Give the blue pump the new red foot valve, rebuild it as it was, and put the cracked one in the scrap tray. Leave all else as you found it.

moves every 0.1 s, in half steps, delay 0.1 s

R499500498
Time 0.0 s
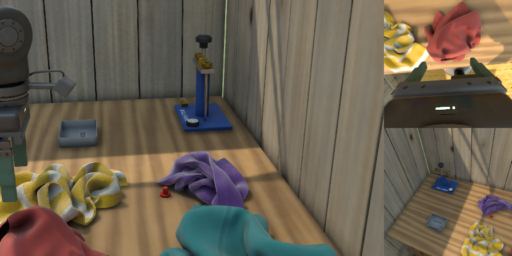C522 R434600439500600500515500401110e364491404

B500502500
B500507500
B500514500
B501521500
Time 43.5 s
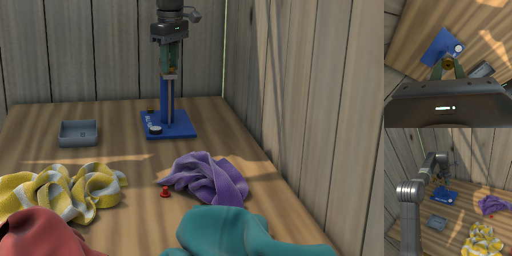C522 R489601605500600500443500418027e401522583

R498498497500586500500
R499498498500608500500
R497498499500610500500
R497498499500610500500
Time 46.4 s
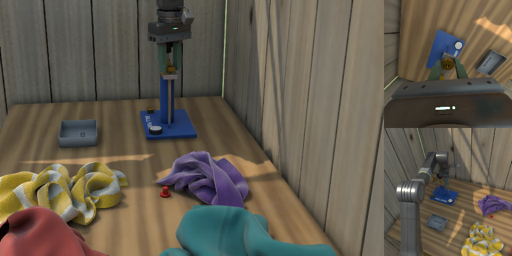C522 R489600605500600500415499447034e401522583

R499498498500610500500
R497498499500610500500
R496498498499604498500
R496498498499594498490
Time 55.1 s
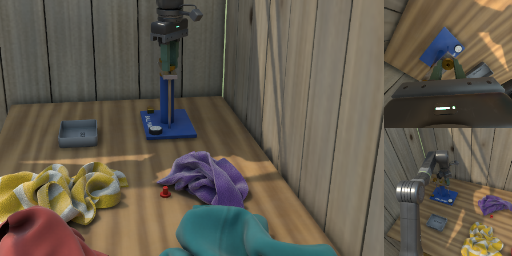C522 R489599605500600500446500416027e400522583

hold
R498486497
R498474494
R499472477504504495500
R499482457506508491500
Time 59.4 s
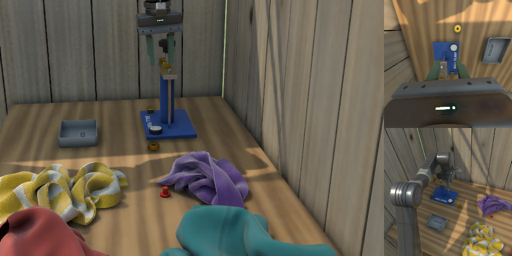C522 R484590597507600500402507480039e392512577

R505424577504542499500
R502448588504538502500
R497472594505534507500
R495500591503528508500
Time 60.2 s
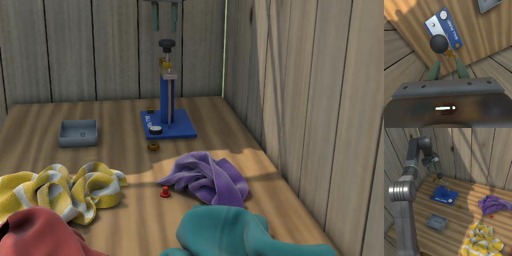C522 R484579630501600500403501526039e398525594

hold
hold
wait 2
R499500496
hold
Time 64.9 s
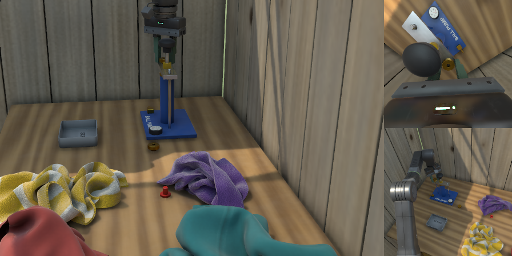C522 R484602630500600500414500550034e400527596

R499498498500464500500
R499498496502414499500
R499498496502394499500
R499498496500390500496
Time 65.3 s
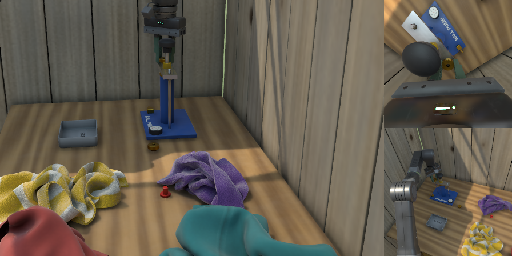C522 R484602630499600500405500533027e400527596

R498498497500388500500
R498498497500390500500
R498498497500396500500
R499498496500406500510
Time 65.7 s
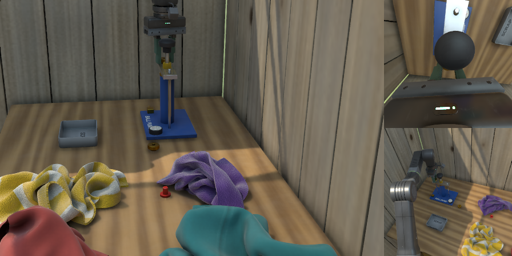C522 R484602630500600500412500452027e400527596

R499498496500436500507
hold
R499498498500534500500
R497498499500586500500
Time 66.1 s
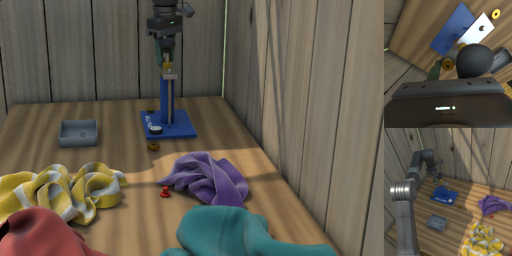C522 R484602630500600500443500418037e400527596

R497498499500608500500
R499498498500610500500
R499498498499610498500
R498498497501610497500
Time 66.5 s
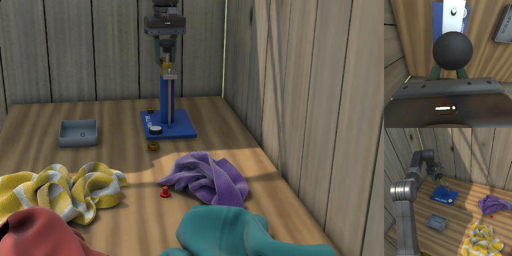C522 R484602630499600500403499476034e400528596

R498496497502604499500
R498496497500594500490
R499500498500562500500
hold
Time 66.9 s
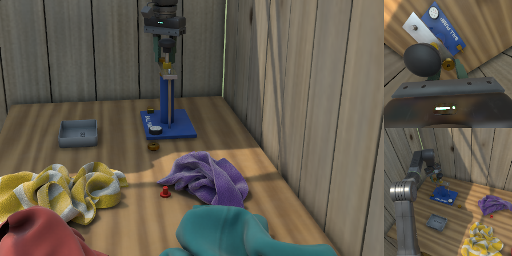C522 R484601630500600500414500551034e400527596

R501498497500466500500
R501498497500416500500
R499498498500392500496
R499498498500388500500
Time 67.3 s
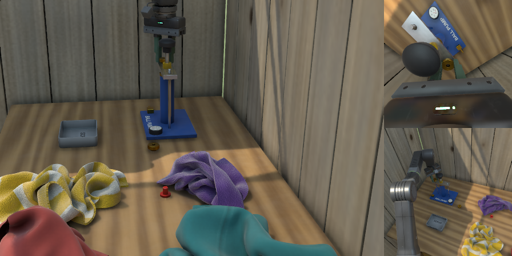C522 R484602630500600500406500534027e400527596

R499498498500388500500
R499498498500390500500
R498498497500396500500
R498498497500406500510
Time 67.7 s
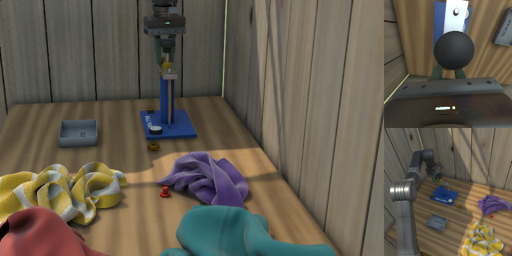C522 R484602630500600500412500453027e400527596

R498498497500436500507
R498498497500468500500
R498498497500488500500
hold
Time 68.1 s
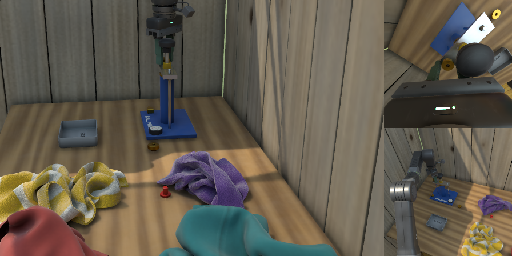C522 R484602630500600500445500416037e399527596

R499498498
hold
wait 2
R498498497500546500500
R498498497500592500500
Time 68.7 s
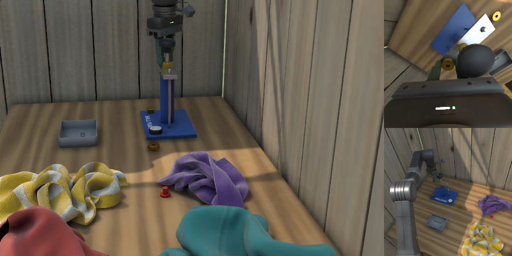C522 R484602630500600500446500416034e399527596

R499498498500610500500
R499498498502610499500
R499498498502610499500
R498496497500610500500
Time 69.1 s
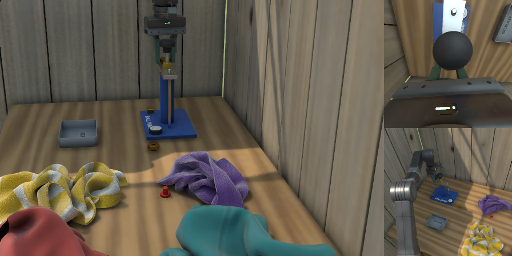C522 R484602630500600500403500475034e400527596

R499498498500604500500
R499498498500594500490
R497498499500564500500
R499498498500524500500
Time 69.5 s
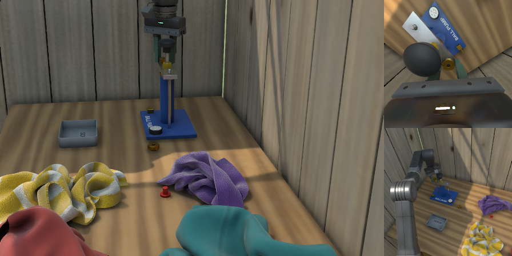C522 R484601630500600500414500551034e400527596

R499498498500464500500
R501498497502414499500
R501498497502392499500
R499498498500388500496
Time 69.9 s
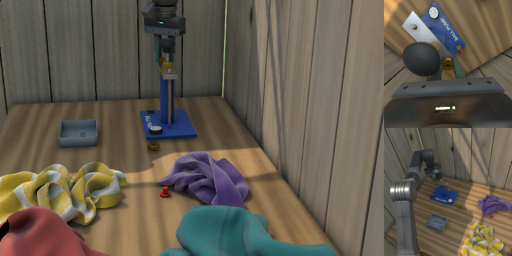C522 R484601630500600500406500533027e400527596

R499498498500388500500
R498498497500390500500
R498498497500396500500
R498498497500406500510
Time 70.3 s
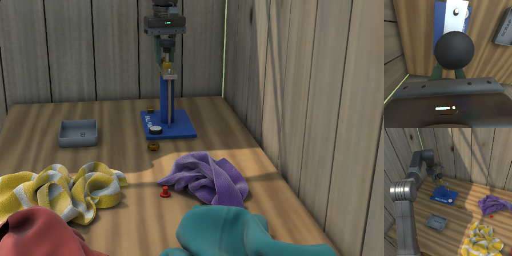C522 R484601630500600500412500452027e400527596

R498498497500436500507
R498498497500476500500
R498498497500534500500
R498498497500584500500
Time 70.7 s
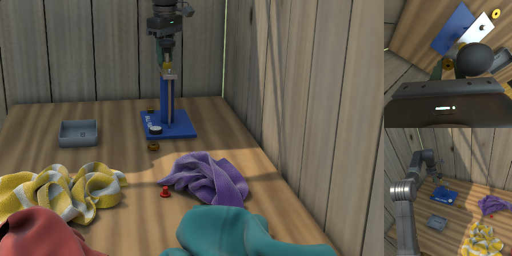C522 R484601630500600500443500418031e399527596

R499498498500606500500
R499498498500610500500
R499498498500612500500
R499498498502610499500
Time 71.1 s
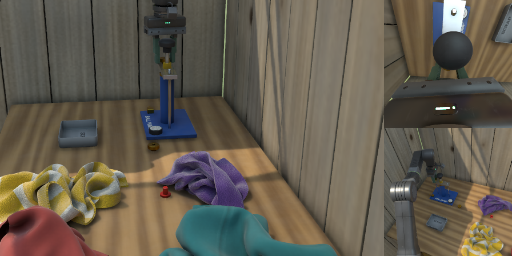C522 R484601630499600500403499475034e400527596

R499498498501604497500
R498498497500594500490
R498498497500564500500
R499498498500524500500
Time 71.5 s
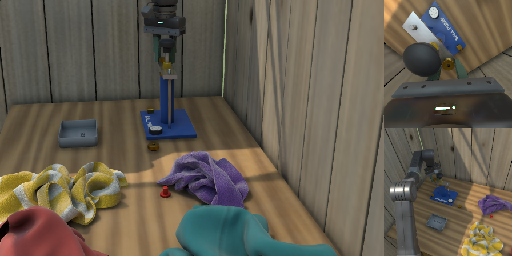C522 R484601630500600500414500551034e400527596

R497498499500464500500
R499498498500414500500
R499498496500394500500
R501498497500390500500
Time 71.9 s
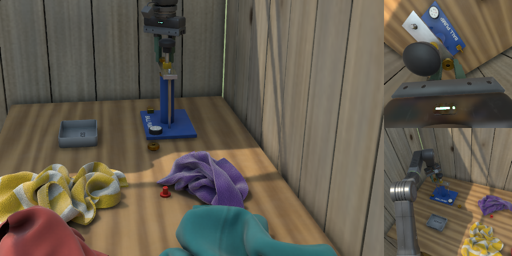C522 R484601630500600500405500533027e400527596

R499498498500390500496
R499498498500390500500
R498498497500396500500
R498498497500406500510
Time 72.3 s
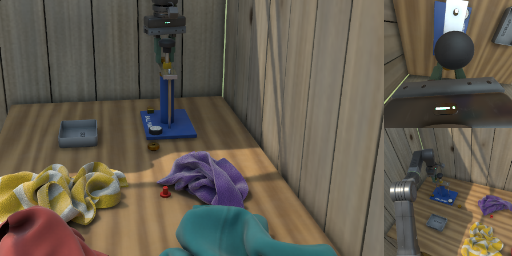C522 R484601630500600500412500452027e400527596

R498498497500436500507
R498498497500468500500
hold
R498498497500498500500
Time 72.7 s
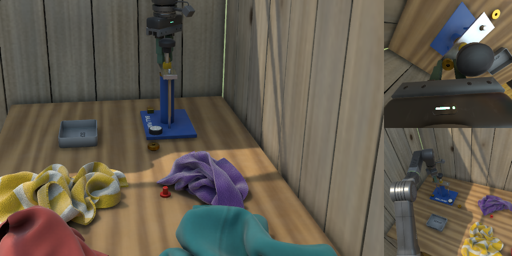C522 R484601630500600500445500416027e399527596

hold
R499498498
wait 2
R499498498500546500500
R499498498502592499500
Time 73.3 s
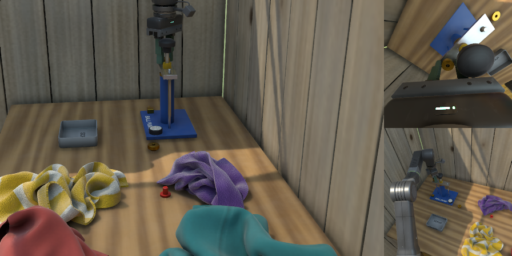C522 R484601630500600499446499416034e399527596

R499498498502608499500
R498498497500610500500
R498498497500612500500
R499498498500610500500
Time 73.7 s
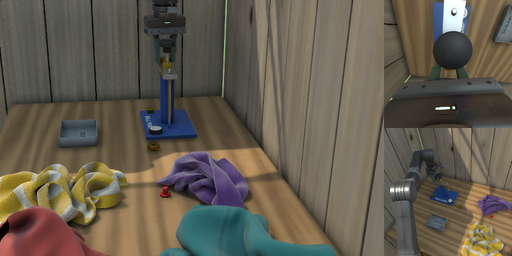C522 R484601630500600500403500475034e400527596

R499498498500604500500
R499498498500594500490
R498498497502562499500
hold
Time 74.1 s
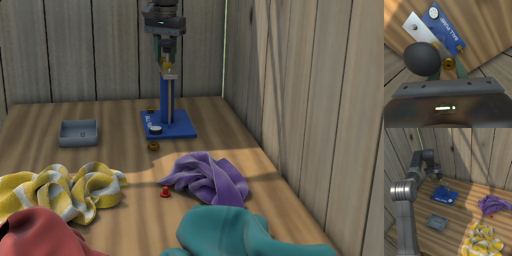C522 R484601630499600500417500556034e400527596

R499496498500466500500
R499496498500416500500
R499498498500392500500
R499498498500388500496
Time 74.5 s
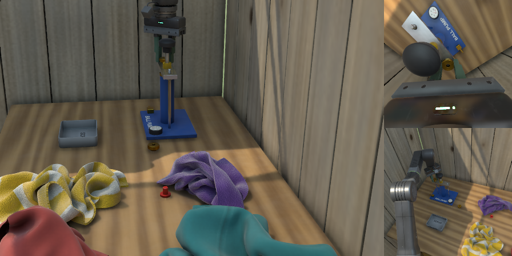C522 R484601630499600500403499523027e400527596

R499498496500390500500
R499498496500390500500
R498498497500396500500
R498498497500406500510
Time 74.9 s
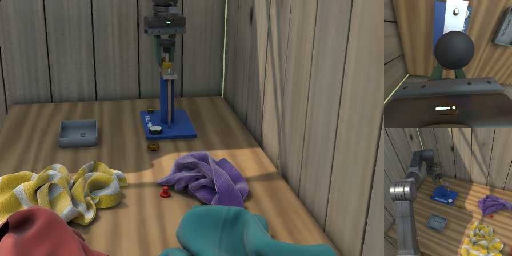C522 R484601630500600500412499452027e400527596

R498498497500436500507
R498498497500476500500
R498498497500536500500
R498498497500586500500
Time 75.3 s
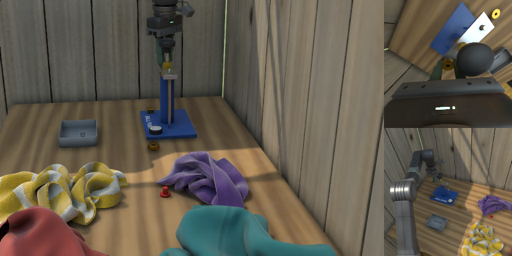C522 R484601630500600499443500418027e399527596

R499498498502606499500
R499498498502610499500
R499496498500610500500
R499498498500610500500
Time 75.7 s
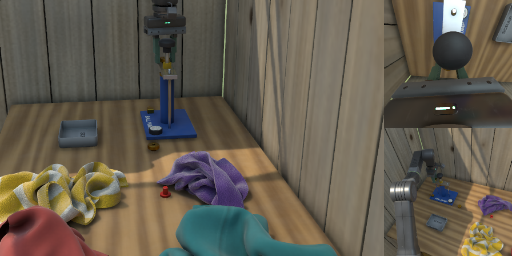C522 R484601630500600500403500476034e399527596

R499498498500604500500
R498498497500592500490
R498498497500562500500
hold
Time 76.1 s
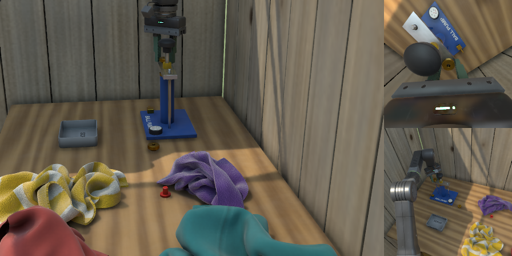C522 R484601630499600500414500550034e400527596

R499498498500466500500
R499498498500416500500
R501498497502394499500
R499498498502388499500
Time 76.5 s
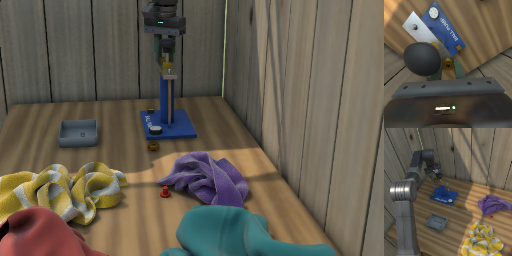C522 R484601630499600500406499533027e400528596

R499498498500388500496
R499498498500390500500
R499498498500396500500
R499498498500408500510
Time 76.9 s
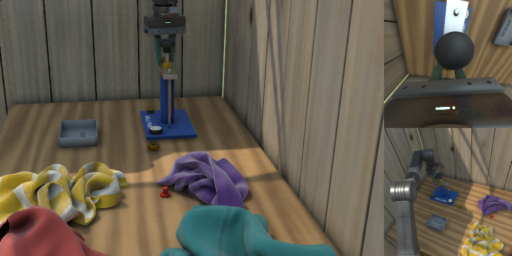C522 R484601630500600500412500452027e400527596

R498498497500438500507
R498498497500468500500
R498498497500488500500
hold
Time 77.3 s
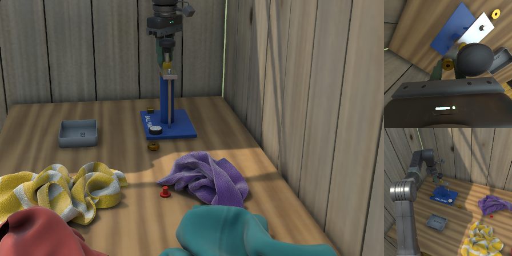C522 R484601630500600500445500416031e400527596

hold
hold
hold
R499498498500546500500
R499498498500592500500
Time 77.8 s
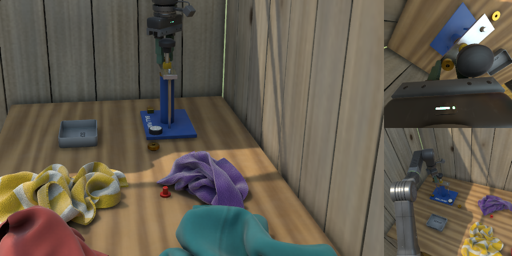C522 R484601630500600500446499416034e400527596

R499498498502608499500
R498498497502610499500
R498496497500610500500
R499498498500610500500
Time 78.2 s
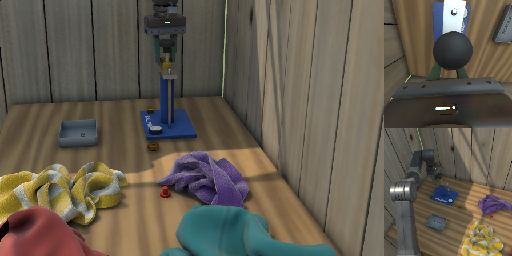C522 R484601630500600500403500476034e400527596

R497498499500604500500
R497498499500594500490
R499498498500564500500
R498498497500524500500
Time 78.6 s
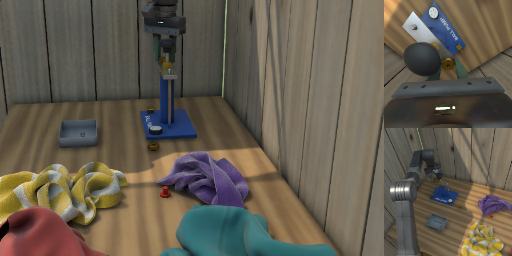C522 R484601630500600500414500551034e400527596

R498498497500464500500
R499498496499414498500
R501498497500394500500
R499498498500390500496
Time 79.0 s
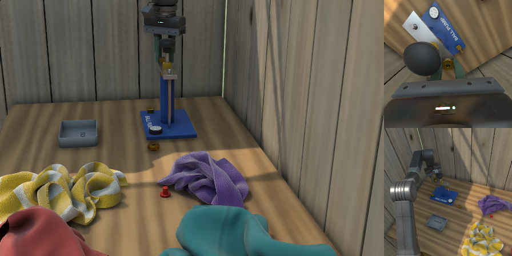C522 R484601630500600500405500532027e400527596

R499498498502390499500
R499498498502390499500
R498498497500396500500
R498498497500406500510
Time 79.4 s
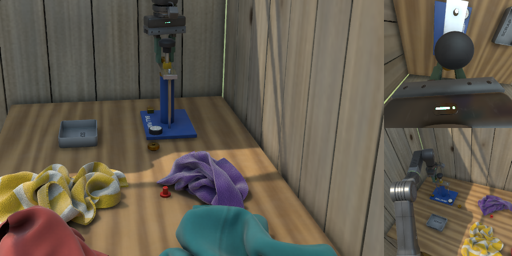C522 R484601630500600500412500452027e399527596

R498498497500436500507
R498498497500476500500
R498498497500536500500
R498498497500586500500
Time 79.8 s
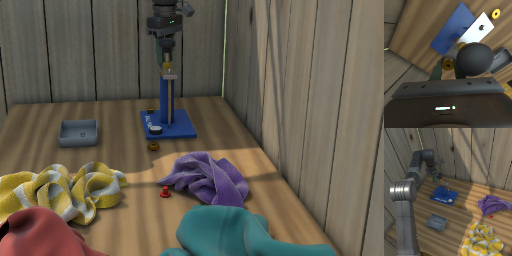C522 R484601630500600500443500418037e399527596

R499496498500606500500
R499498498500610500500
R499498498500610500500
R499498498500608500500
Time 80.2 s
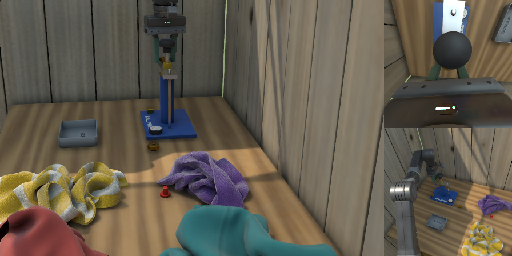C522 R484601630499600500403499476037e400527596

R499498498501604497500
R499498498499594498490
R496496498500564500500
R501496497502524499500
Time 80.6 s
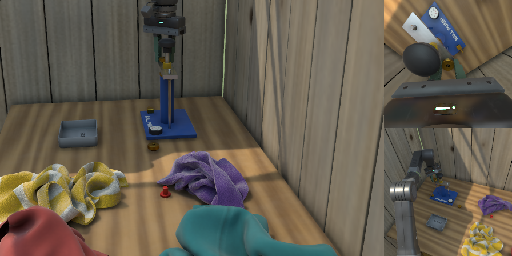C522 R484601630500600499414500550028e400527596

R501496497502466499500
R501496497500414500495
R501496497500392500500
R499496498500388500500
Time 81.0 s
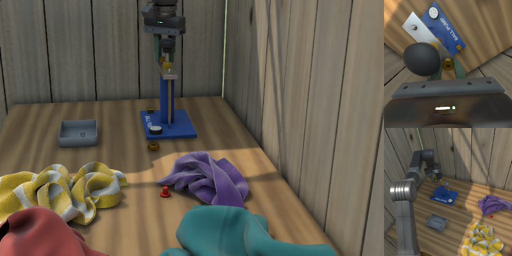C522 R484601630500600500406500533028e400527596

R499496498500388500500
R499498498500388500500
R499498498500394500500
R498498497500406500510
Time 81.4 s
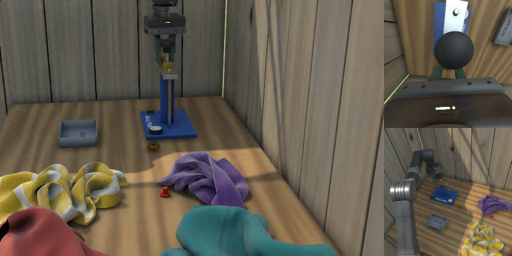C522 R484601630500600499412500452028e399527596

R498498497500438500506
R498496497500468500500
hold
hold
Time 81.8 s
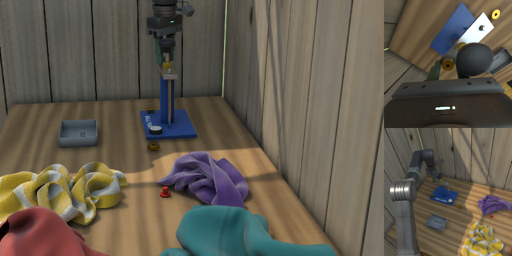C522 R484601630500600500445500416034e399527596

hold
hold
hold
R499498498500546500500
R499498498500592500500
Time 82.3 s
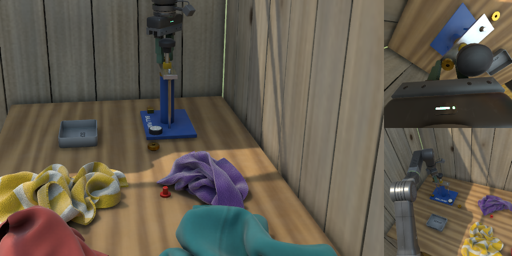C522 R484601630500600500442500418034e399527596

R499498498500608500500
R499498498502610499500
R498498497502610499500
R498498497500610500500
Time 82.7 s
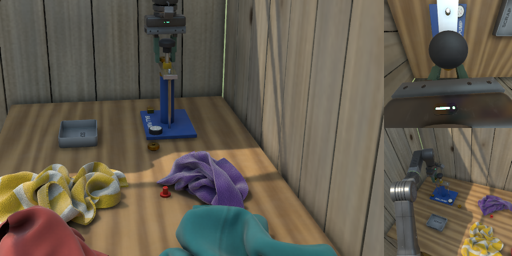C522 R484601630500600500401500486034e400527596

R499498498500604500500
R499498498500594500490
R497498499500564500500
R499498498500524500500
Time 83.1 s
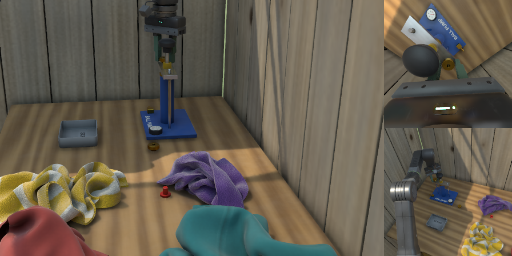C522 R484601630499600500417500556034e400527596

R499498498502464499500
R501498497502414499500
R501498497499392498495
R501498497499390498500
